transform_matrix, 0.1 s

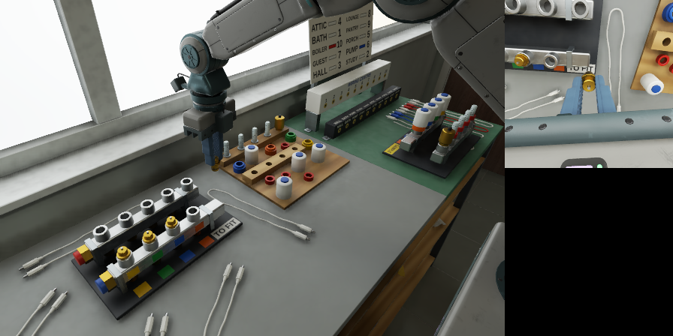R 661 145 185, 0 0 -100, 19 -98 0, 17. Base. Camera 189 502 571, 57 -58 -58, -71 -70 0
matrix: 0.981 0.193 0.002 0.661 0.193 -0.981 0.002 0.145 0.002 -0.001 -1.000 0.185; gripper: 0.017
base: 0.000 0.000 0.000

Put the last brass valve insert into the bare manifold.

matrix: 0.979 0.201 0.002 0.655 0.201 -0.979 0.003 0.199 0.003 -0.002 -1.000 0.169; gripper: 0.000
